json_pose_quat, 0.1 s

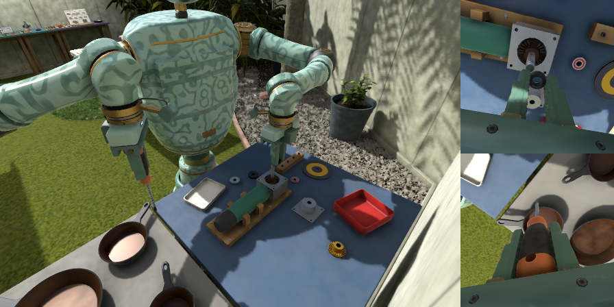R 399 -308 271, -1 -2 -100, 88 -47 1, 30. L 449 59 148, 0 0 -100, -11 99 0, 19. Base. Camera 839 -375 585, -67 45 -58, 59 81 -5
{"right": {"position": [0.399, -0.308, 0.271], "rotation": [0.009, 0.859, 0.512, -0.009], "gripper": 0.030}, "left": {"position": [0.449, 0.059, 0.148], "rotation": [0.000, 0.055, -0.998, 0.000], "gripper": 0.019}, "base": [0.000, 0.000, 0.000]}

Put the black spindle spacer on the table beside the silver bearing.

{"right": {"gripper": 0.000}, "left": {"position": [0.472, 0.097, 0.139], "gripper": 0.000}}
